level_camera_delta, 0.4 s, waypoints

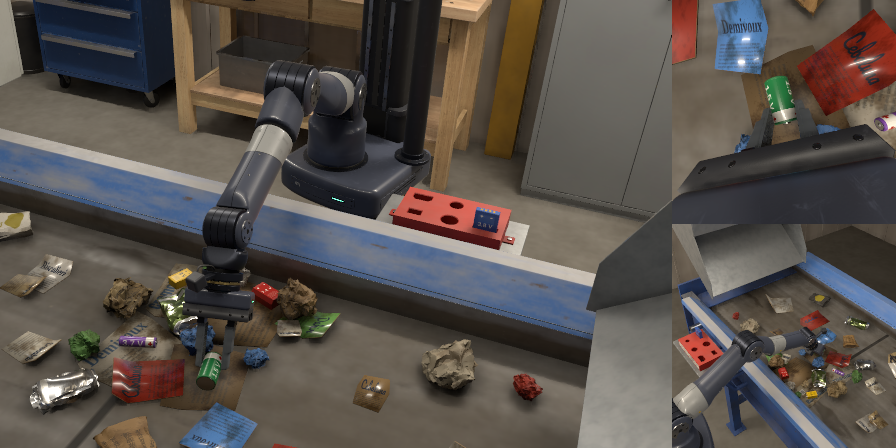R -162 887 944, -7 84 -54, -99 -1 12, 32. Camera 914, 3 54 84, 100 -5 0

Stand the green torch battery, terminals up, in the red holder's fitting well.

R501444500500500500468
